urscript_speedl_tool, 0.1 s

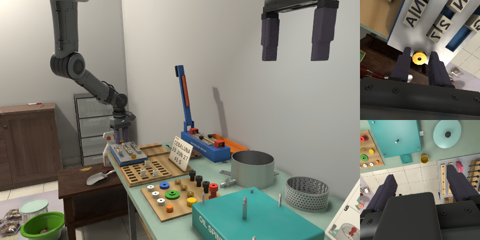R 191 -5 452, 0 100 0, 43 0 -90, 94. L -306 401 1260, 0 100 0, -70 0 -71, 34. Base. Camera 455, 0 23 97, 100 2 0

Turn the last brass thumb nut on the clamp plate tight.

speedl(in_tool([0.000, 0.000, 0.000, 0.00, 0.00, 0.00]), a=5) # right
rq_move(0) # right
speedl(in_tool([0.000, 0.000, 0.000, 0.00, 0.00, 0.00]), a=5) # left
rq_move(255) # left
set_base([0.000, 0.000, 0.00])
